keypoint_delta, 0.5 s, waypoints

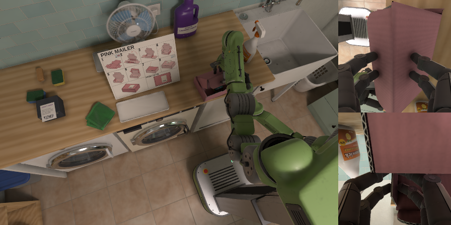R 421 1011 649, -29 2 96, -96 -2 -29, 5, tips 18 -13 145, 18 8 144, -18 12 145, -18 -10 145. L 311 960 600, 5 99 -12, -38 13 92, 55, tips 19 34 147, 18 -37 147, -18 -36 147, -18 35 147. Base. Camera 2021, 2 93 36, 100 -2 0

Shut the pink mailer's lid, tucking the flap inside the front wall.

R527490458514509506458511482t500485501i500521502m500521501r500481502 L500502500506498486495502513t500497499i500505500m500504499r500496499 B500500500
